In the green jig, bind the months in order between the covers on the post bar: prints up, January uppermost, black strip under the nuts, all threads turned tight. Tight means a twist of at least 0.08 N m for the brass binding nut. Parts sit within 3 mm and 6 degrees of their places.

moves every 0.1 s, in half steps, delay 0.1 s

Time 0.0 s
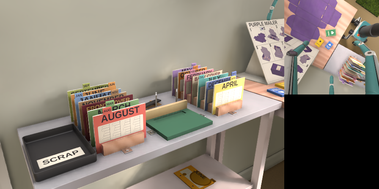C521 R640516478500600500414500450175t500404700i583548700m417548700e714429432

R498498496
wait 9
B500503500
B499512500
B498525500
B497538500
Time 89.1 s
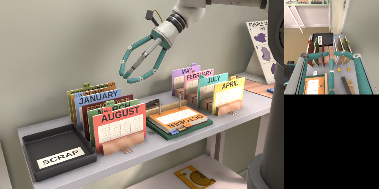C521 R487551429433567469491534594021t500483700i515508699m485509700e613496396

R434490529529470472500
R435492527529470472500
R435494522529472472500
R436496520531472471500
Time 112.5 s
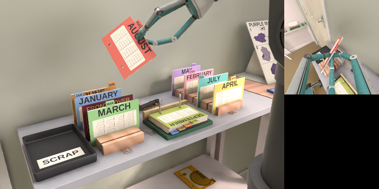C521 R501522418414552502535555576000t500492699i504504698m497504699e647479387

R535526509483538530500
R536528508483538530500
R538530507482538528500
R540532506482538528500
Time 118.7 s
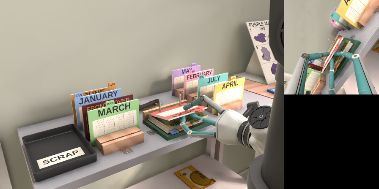C521 R532577414451516586508599486017t500485700i512507700m488508699e612513292

R517500468
R523496459
R524486456501498497500
R525476463503494492500
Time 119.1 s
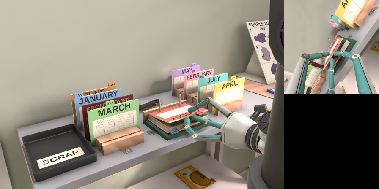C521 R535577409451516586508599486017t500485700i512507700m488507699e616511290

R521464473504488485500
R515460485505482478500
R511460495507476473500
R505462502509470467500
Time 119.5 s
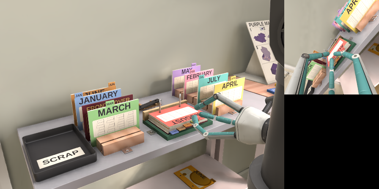C521 R538572404447519582518598489017t500485700i512507700m488507699e621506285

R506464508510468465500
R505466511510466465500t500498500i502501500m498501500
R504466514510466465500
R503466516511466466500
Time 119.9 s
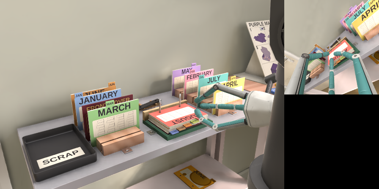C521 R539567405437527573538592499019t500484700i513508700m487508699e627502285

R502466519511466466500
R503468521511466466500
R502468523511466466500
R503470525512464468500
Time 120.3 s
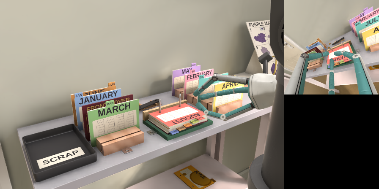C521 R539562407430536561554583514021t500483700i514508700m486508699e635501291

R499470527512464468500e575482600
R500472530512464468500e577476613
R500472530510464469500e572472617
R499472533513464470500e567466626
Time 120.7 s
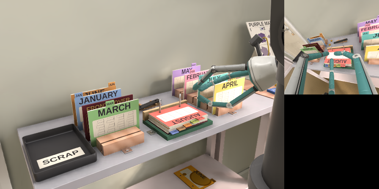C521 R540558411426546549564570532021t500483700i514508700m486508699e647499305

R498474536513464470500e563460632
R499476538513464470500e558452640
R499476538513462470500e552442645
R500478539513462470500e545434649
